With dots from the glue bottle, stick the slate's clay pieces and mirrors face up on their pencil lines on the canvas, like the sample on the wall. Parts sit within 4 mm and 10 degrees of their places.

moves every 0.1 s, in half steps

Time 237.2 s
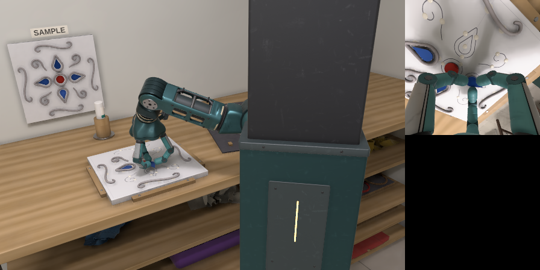C523 R459620486500600501556500417017t500482636i514508637m486508636e532580470

R496510492499498502500
hold
R500500500500500500500
Rt500503499i495496496m504497497
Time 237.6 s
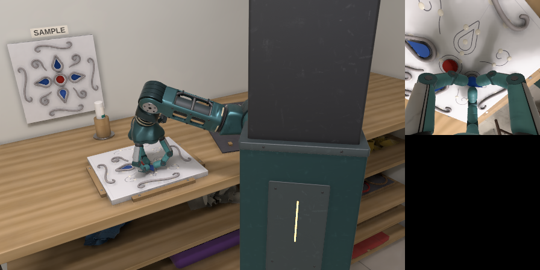C523 R458621485500600500556501417017t500482636i514508637m486508636e533580470

hold
R500506500498504499500i495496496
R500512500500508500500i495496496
R500514500500508500500i495496496
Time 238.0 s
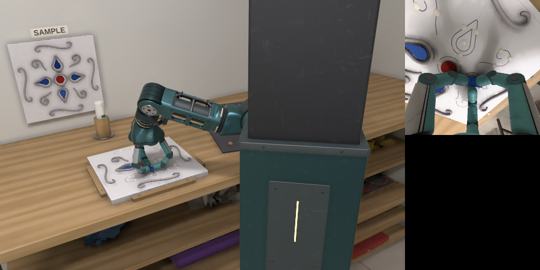C523 R458623485500600500553500415017t500482637i514508636m486508636e532580470

R501510498i495496496
Ri495496496m504497497
R500502500i496496496m504497497
Ri496496496m504497497
R500502500i496496496m504497497
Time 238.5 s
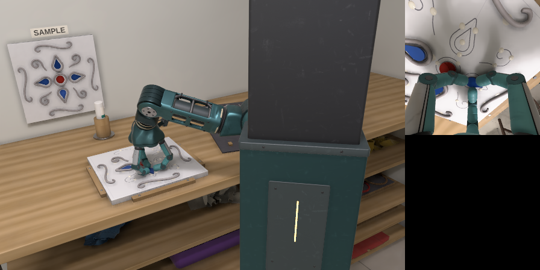C523 R458624485500600500553500415017t500482637i514508636m486508636e532580469

Ri496496497
Ri496496497
Ri496496497
R500498500i496496497
R500496500i496496497
Ri496496496m504497497
Ri496496496m504497497
Ri496496497m504497497
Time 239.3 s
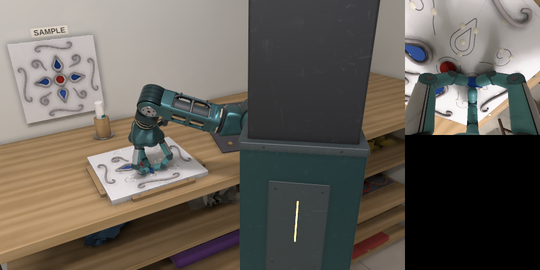C523 R458624485500600500553500415017t500482637i514508636m486508636e532580469

Ri496496497m504497497
Ri496496497m504497497
Ri496496497m504497497
Ri496496497m504497497
Ri496496497m504497497
Rt500502498i497497498m503498498
Rt500501499i499499499m501499499
Rt500499500i501500500m499500500
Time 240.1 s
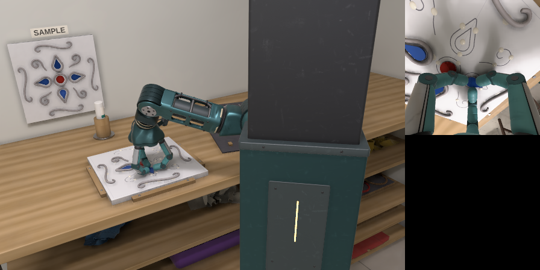C523 R458623485500600500553500415017t500482637i514508636m486508636e532580469

Rt500498500i501501500m499501500
Rt500497500i502501500m498501500
Rt500494500i506503500m494503500
Ri506504500m494504500
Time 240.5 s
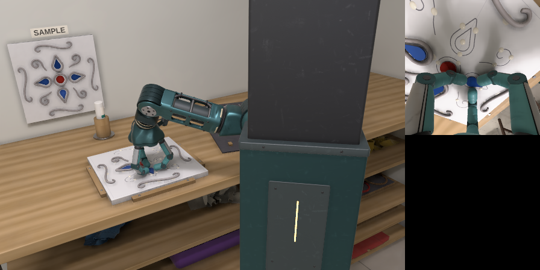C523 R458623485500600500553500415023t500479637i516509636m484509636e532580469

Rt500496500
hold
hold
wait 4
R500498500
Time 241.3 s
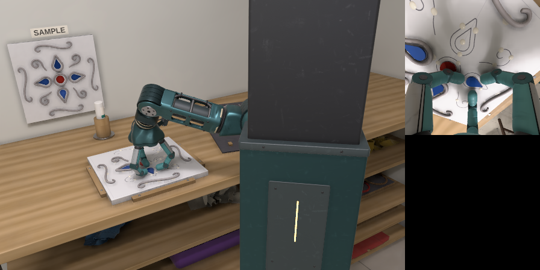C523 R458624485500600500553500415033t500475637i521512636m479512636e532580469

R500486500
R500478500
R500484500
hold
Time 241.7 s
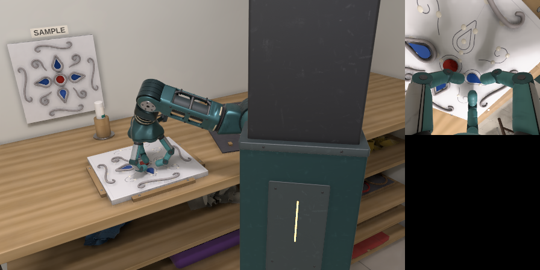C523 R458620485500600500553500415033t500475637i521512636m479512636e531579469

hold
hold
R505498510500502500500t500506500i496498500m504498500
R511498525500504500500
R517496545500510500500t500506500m504498500
